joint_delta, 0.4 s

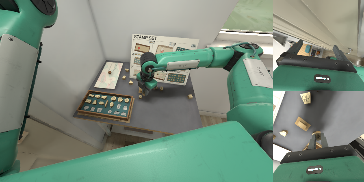R joints 89 42 -95 123 -94 86 -37, 464 -144 74, 0 0 -100, -88 -47 0, 17. L joints 118 -16 3 79 -141 -113 -74, 238 294 767, -39 76 -52, 68 -15 -72, 110. Torso joints 539. Base. Head -12 52. Camera 128 -18 543, 60 -13 -79, -21 -98 0

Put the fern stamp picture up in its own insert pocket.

R492331509456501505357494 L501500500499500500500500 B500500500
